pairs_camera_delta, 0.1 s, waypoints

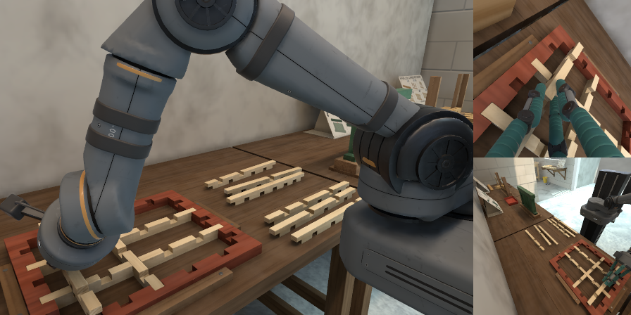R -310 173 574, -54 41 74, -40 -89 21, 21. Base. Camera 397, 1 -95 -31

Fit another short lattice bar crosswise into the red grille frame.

position x=+0 y=+3 z=+1 rotation rx=-0.1 ry=+0.5 rz=-0.5 grip=-12 | base forward=+0 left=+0 turn_left=+0.0
